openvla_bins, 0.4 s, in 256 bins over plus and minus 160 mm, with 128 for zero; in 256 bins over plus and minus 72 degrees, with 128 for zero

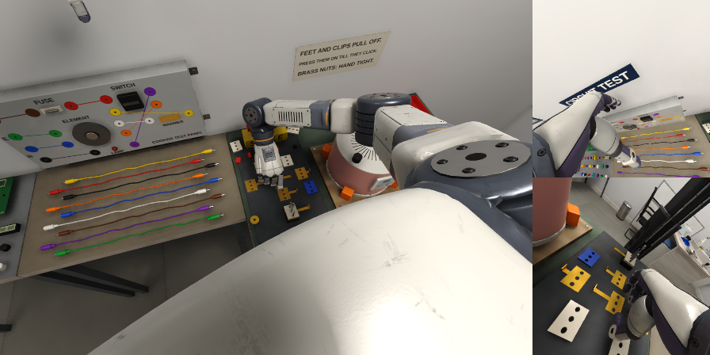R 24 3 824, 0 50 87, 27 83 -48, 26, tips 16 19 106, 16 75 108, 6 44 74, -10 40 66, -22 40 60. L -292 -274 386, 0 50 87, 56 72 -41, 96, tips 15 12 123, 21 -106 124, 4 -106 125, -13 -107 122, -28 -104 102. Base. Head -34 60. Camera 1521, 0 -50 -87

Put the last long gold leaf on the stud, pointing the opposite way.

126 135 138 128 128 128 69 128 128 128 128 128 128 128 128 128 128 128 128 128 128 128 128 128 128 128 128 128 255 128 128 128 128 128 128 128 128 128 128 128 128 128 128 128 128 128 128 128 128
